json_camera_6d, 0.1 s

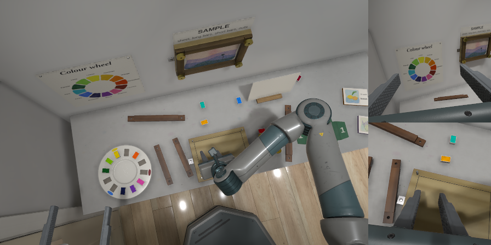R 97 122 1121, -16 -25 96, 95 -30 8, 38. L -260 224 696, 2 -90 44, 100 0 -6, 128. Base. Camera 2000, 0 -24 -97
{"right": {"position": [0.097, 0.122, 1.121], "rotation": [-0.270, -0.921, -0.282, 0.950, -0.303, 0.080], "gripper": 0.038}, "left": {"position": [-0.260, 0.224, 0.696], "rotation": [-0.053, -0.439, -0.897, 0.998, -0.002, -0.058], "gripper": 0.128}, "base": [0.000, 0.000, 0.000]}

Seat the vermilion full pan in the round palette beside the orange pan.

{"right": {"position": [0.167, 0.091, 1.129], "rotation": [-0.239, -0.933, -0.268, 0.962, -0.264, 0.064], "gripper": 0.038}, "left": {"position": [-0.260, 0.224, 0.696], "rotation": [-0.053, -0.441, -0.896, 0.998, -0.003, -0.058], "gripper": 0.128}, "base": [0.000, 0.000, 0.000]}
